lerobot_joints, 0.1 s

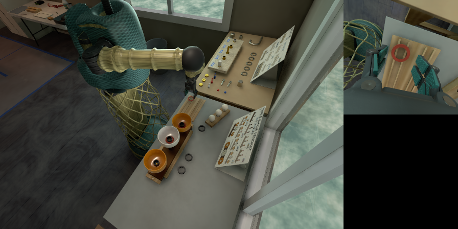R joints 97 -9 44 109 -101 -44 35, 449 189 72, 1 0 -100, 100 -8 1, 70. Torso joints 830. Base. Camera 828 -752 1144, -33 51 -80, 90 43 -10
{"j1.pos": 97.1, "j2.pos": -9.3, "j3.pos": 44.4, "j4.pos": 109.1, "j5.pos": -100.6, "j6.pos": -43.9, "j7.pos": 34.7, "grip.pos": 63, "t1.pos": 830.3, "forward.pos": 0.0, "left.pos": 0.0, "turn_left.pos": 0.0}

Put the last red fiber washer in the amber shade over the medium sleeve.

{"j1.pos": 96.6, "j2.pos": -9.5, "j3.pos": 44.0, "j4.pos": 108.6, "j5.pos": -100.9, "j6.pos": -43.6, "j7.pos": 34.8, "grip.pos": 63, "t1.pos": 829.9, "forward.pos": 0.0, "left.pos": 0.0, "turn_left.pos": 0.0}
